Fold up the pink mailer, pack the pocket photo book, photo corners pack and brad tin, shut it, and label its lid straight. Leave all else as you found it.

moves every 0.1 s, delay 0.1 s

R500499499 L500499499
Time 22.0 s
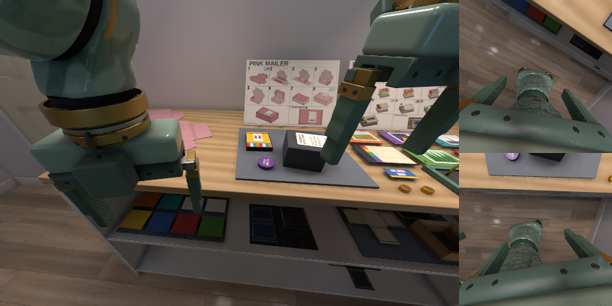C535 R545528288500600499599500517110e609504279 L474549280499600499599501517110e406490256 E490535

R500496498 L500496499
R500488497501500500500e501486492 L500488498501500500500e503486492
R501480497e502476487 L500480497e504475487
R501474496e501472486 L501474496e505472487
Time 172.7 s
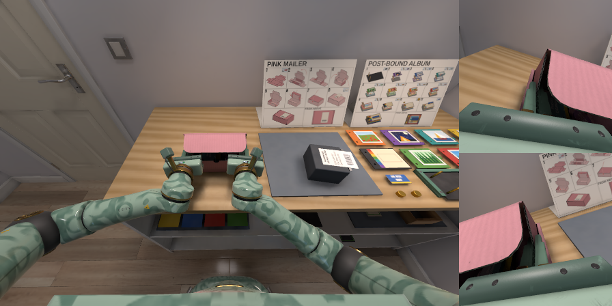C549 R514604347503521598600507495002e571610257 L464602346495522597600493507002e398588270 E500549

L500500500500500500500
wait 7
L500500500500500500516
hold
hold
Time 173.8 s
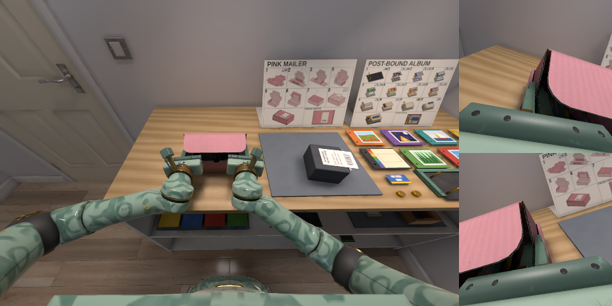C549 R513604347503521598600507495002e571610257 L464603346496522598600493506018e398588270 E500549

L500498492499500501500
L500496479
L501495471500500501500
L501494470500500501500e497506488
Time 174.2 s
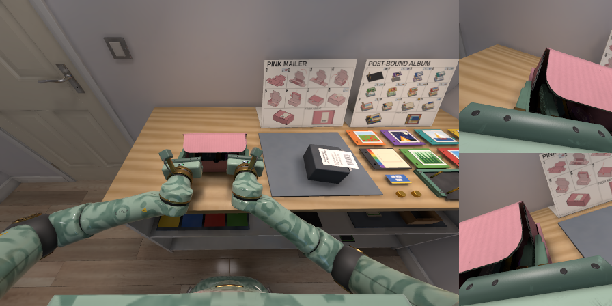C549 R513604347503521598600507495002e571610257 L464601340496523597600494506018e397590266 E500549

L491494478500500501500e488497489
L475497490e476486488
L463494505492501501500e466471493
L458486517480503502500e463455503
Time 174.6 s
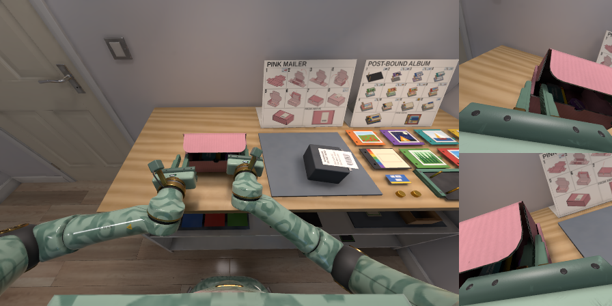C549 R513604347503521598600507495002e571610257 L458600333496524597600495506018e388585262 E500549

L463477521472505504500e467446510
L472471517469508506500e477445514
L486466508469512507500
L499463501470515508500
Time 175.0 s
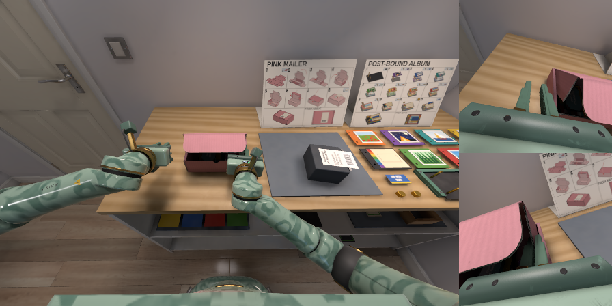C549 R513604347503521598600507495002e571610257 L443590341501560580600504496018e377562267 E500549

L511463497472519509500
L518465495474521510500
L525471494477524512500
L532479494481527513500
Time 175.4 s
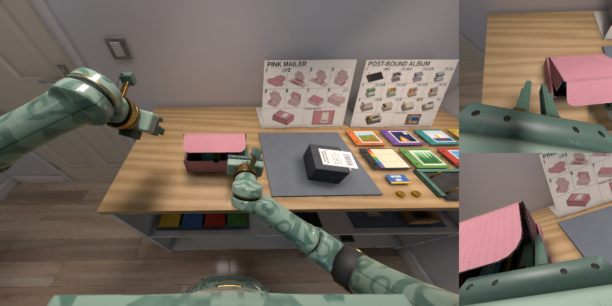C549 R513604347503521598600507495002e571610257 L448574340508587549593511465018e384547282 E500549

L538489495484528512500
L543494496487529511500
L545498498488530510500
L545502501487530508500
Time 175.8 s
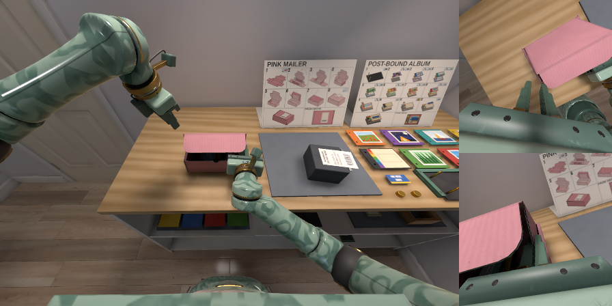C549 R513604347503521598600507495002e571610257 L465570338508597525567514427018e401540296 E500549

L547506505486531506500
L547509508485530504500e560503521
L547512511485530504500e567504517
L546513513485529503500e574501511
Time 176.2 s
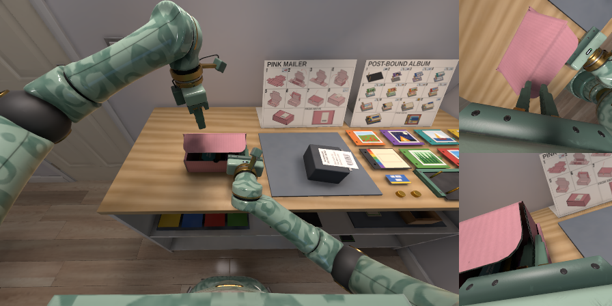C549 R513604347503521598600507495002e571610257 L485573341505600499526498403018e428539305 E500549

L534509509489521502500
L515504503495509500500
L502501500
hold
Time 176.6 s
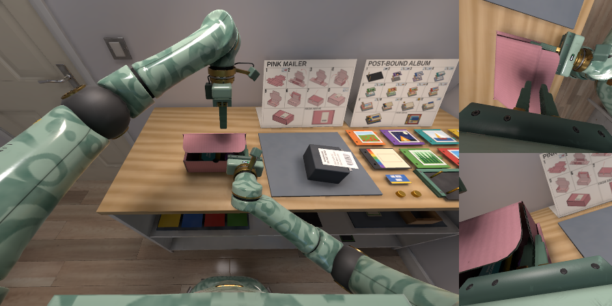C549 R513604347503521598600507495002e571610257 L496576344500599484501484401018e443538306 E500549

hold
hold
hold
L499501501
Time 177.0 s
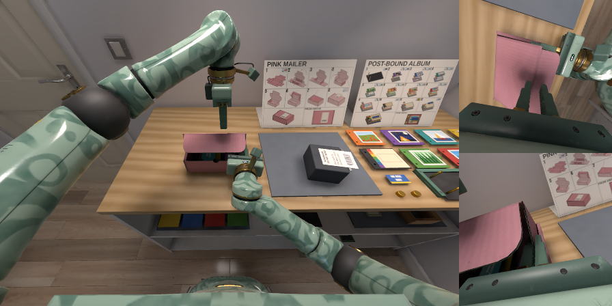C549 R513604347503521598600507495002e571610257 L496576344500599485501485401018e443539306 E500549

hold
hold
L500500500500500500540
L500500500500500500540
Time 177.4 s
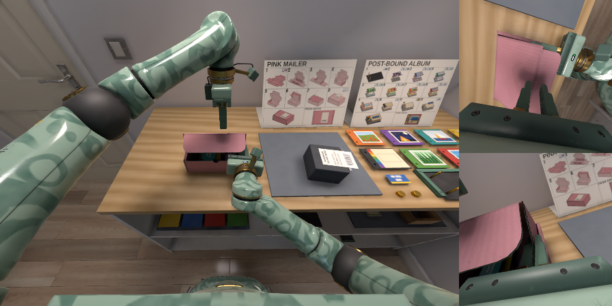C549 R513604347503521598600507495002e571610257 L496577344500599485501485401039e443539306 E500549

L500500500500500500535
hold
hold
L499505498
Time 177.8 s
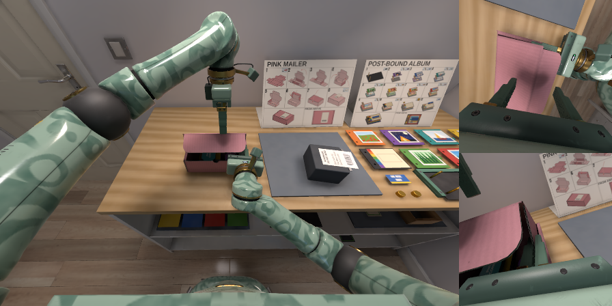C549 R513604347503521598600507495002e571610257 L496577344500599485501485401074e443539306 E500549

L498515497
L497521497501501501500
L497522497
L498520496
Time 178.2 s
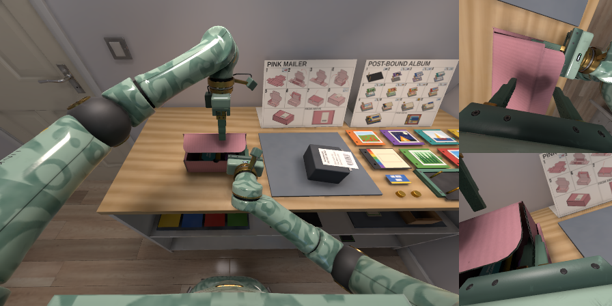C549 R513604347503521598600507495002e571610257 L495585343500599486501486401074e440545306 E500549

L499517497
L499510498
L500504499
hold
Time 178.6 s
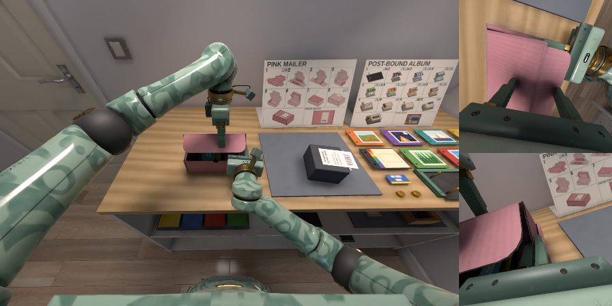C549 R513604347503521598600507495002e571610257 L495589342500599486501486401074e439549305 E500549

hold
L500503501507500500486
L500505503514500500500e488516497
L500506502517500500500e487520496
L500506504516500500500
